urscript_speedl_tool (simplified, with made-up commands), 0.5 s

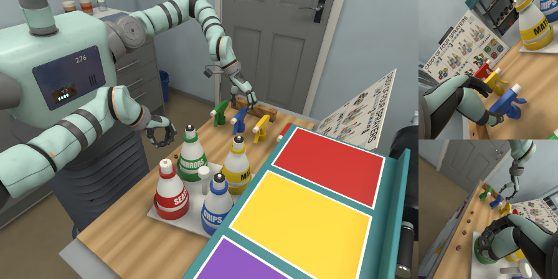R -145 482 545, 0 100 -1, 82 0 57, 19, tips 13 24 105, 20 55 106, 5 55 105. L 105 487 739, 0 100 0, -82 0 57, 45, tips 12 -11 105, 20 -68 106, 6 -68 105. Base. Camera 607, -1 66 76, 100 2 0

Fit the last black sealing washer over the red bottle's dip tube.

right: speedl(in_tool([-0.135, -0.051, -0.162, 0.00, 0.00, 0.00]), a=5)
right: rq_move(241)
right: set_thumb([0.000, 0.000, 0.000])
right: set_index([0.000, 0.000, 0.000])
right: set_middle([0.000, 0.000, 0.000])
left: speedl(in_tool([0.000, 0.000, 0.000, 0.00, 0.00, 0.00]), a=5)
left: rq_move(115)
left: set_thumb([0.000, 0.000, 0.000])
left: set_index([0.000, 0.000, 0.000])
left: set_middle([0.000, 0.000, 0.000])
set_base([0.000, 0.000, 0.000])
